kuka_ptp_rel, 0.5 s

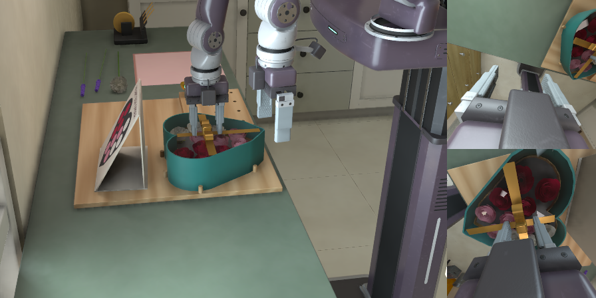R joints -28 53 29 82 0 16 -62, 411 -2 109, 0 0 -100, 100 -1 0, 48. L joints 13 17 34 121 0 9 -8, 318 251 240, -1 0 -100, 10 -100 0, 94. Torso joints 877. Base. Camera 586 1281 769, -14 -86 -48, -99 16 1

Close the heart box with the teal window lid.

R: PTP_REL {A1 0.37, A2 -10.80, A3 -0.30, A4 7.58, A5 -0.04, A6 3.55, A7 -0.35}
R: GRIP(57.3)
